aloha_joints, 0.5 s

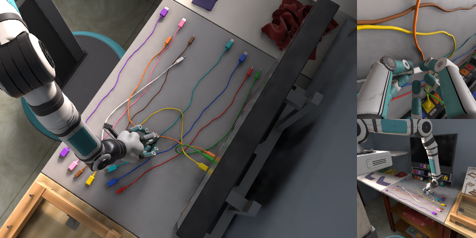R joints 31 83 83 -107 -40 58, 563 -118 25, 31 53 -79, 83 25 50, 30, tips 0 -24 146, 21 -7 146, 13 18 146, -13 18 147, -22 -7 146. Torso joints 915. Base. Camera 748 -245 1274, -11 19 -98, 85 53 1
[0.536, 1.448, 1.447, -1.876, -0.701, 1.011, 0.19, 0.000, -0.024, 0.146, 0.021, -0.007, 0.146, 0.013, 0.018, 0.146, -0.013, 0.018, 0.147, -0.022, -0.007, 0.146, 0.915, 0.000, 0.000, 0.000]

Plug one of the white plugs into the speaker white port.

[0.536, 1.441, 1.453, -1.877, -0.701, 1.013, 0.22, 0.000, -0.027, 0.146, 0.023, -0.007, 0.145, 0.013, 0.017, 0.145, -0.014, 0.019, 0.145, -0.021, -0.006, 0.145, 0.915, 0.000, 0.000, 0.000]
